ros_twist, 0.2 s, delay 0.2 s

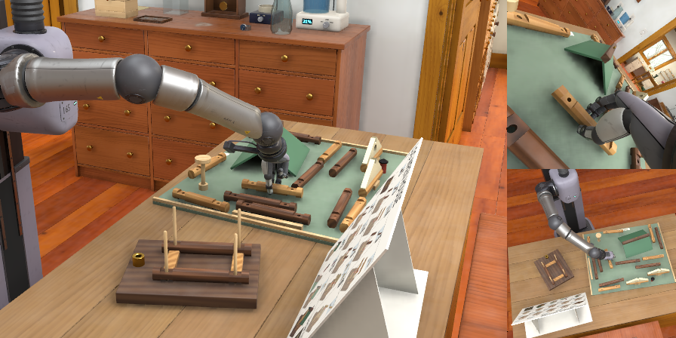R 574 69 27, 0 0 -100, 17 98 0, 16, tips 12 26 105, 20 54 105, 5 54 105, -8 34 52. Base. Camera 748 -1302 643, -15 91 -38, 99 16 2

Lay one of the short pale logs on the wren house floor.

twist: {linear: {x: -0.001, y: -0.029, z: 0.236}, angular: {x: 0.00, y: 0.00, z: -0.48}}
gripper: {position: 0.001}
thumb: {thumb_x: 0.000, thumb_y: 0.000, thumb_z: 0.000}
index: {index_x: 0.000, index_y: 0.000, index_z: 0.000}
middle: {middle_x: 0.000, middle_y: 0.000, middle_z: 0.000}
ring: {ring_x: 0.000, ring_y: 0.000, ring_z: -0.007}
cmd_vel: {linear: {x: 0.000, y: 0.000}, angular: {z: 0.00}}
